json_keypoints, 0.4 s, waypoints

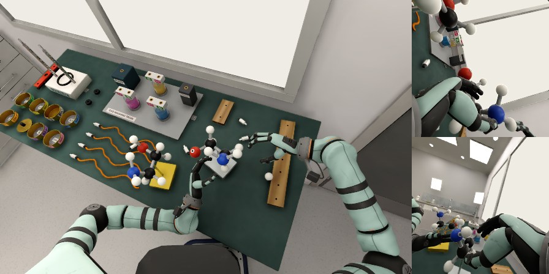R 410 -235 225, -7 74 -67, 65 54 53, 47, tips 13 9 104, 18 69 105, 3 69 105. L 395 -89 168, 35 -78 52, -94 -30 19, 53, tips 13 -6 104, 18 -72 105, 3 -72 105. Base. Camera 148 -155 850, 46 10 -88, -2 -99 -13
{"right": {"points": [418.3, -323.6, 305.5, 388.5, -253.1, 207.3, 432.2, -217.0, 242.7], "thumb": [12.8, 9.5, 104.4], "index": [17.9, 68.6, 105.1], "middle": [3.3, 69.1, 105.2]}, "left": {"points": [353.2, 4.4, 105.5, 361.0, -99.5, 175.2, 429.5, -77.8, 161.6], "thumb": [12.7, -6.4, 104.4], "index": [17.9, -72.2, 105.4], "middle": [3.3, -72.1, 105.3]}, "base": [0.0, 0.0, 0.000]}

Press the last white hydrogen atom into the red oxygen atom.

{"right": {"points": [407.6, -318.1, 282.5, 380.7, -280.8, 166.8, 423.7, -235.6, 190.6], "thumb": [13.0, 8.8, 104.4], "index": [17.8, 68.2, 105.1], "middle": [3.4, 69.6, 105.1]}, "left": {"points": [348.2, 3.0, 96.2, 362.4, -92.3, 176.5, 429.5, -70.6, 157.0], "thumb": [12.9, -6.5, 104.4], "middle": [3.3, -72.8, 105.3]}, "base": [-0.2, -0.2, 0.000]}
